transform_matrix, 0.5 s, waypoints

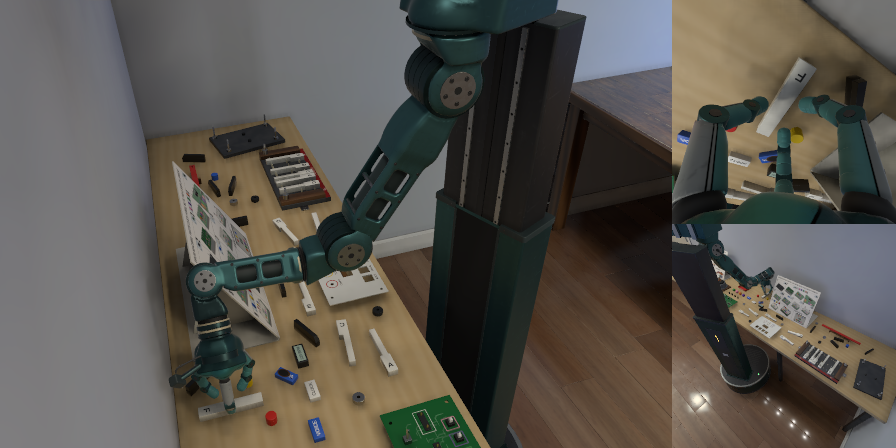R 511 -117 41, 0 0 -100, -41 -91 0, 43, tips 0 -30 153, 25 15 152, -26 15 152. Base. Camera 805 594 954, -52 -63 -58, -76 65 -3
matrix: 0.913 -0.407 -0.004 0.511 -0.407 -0.913 -0.002 -0.117 -0.003 0.003 -1.000 0.041; gripper: 0.043; thumb: 0.000 -0.030 0.153; index: 0.025 0.015 0.152; middle: -0.026 0.015 0.152
base: 0.000 0.000 0.000

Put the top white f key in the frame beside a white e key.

matrix: 0.913 -0.408 -0.002 0.510 -0.408 -0.913 -0.002 -0.118 -0.001 0.003 -1.000 0.020; index: 0.025 0.014 0.152
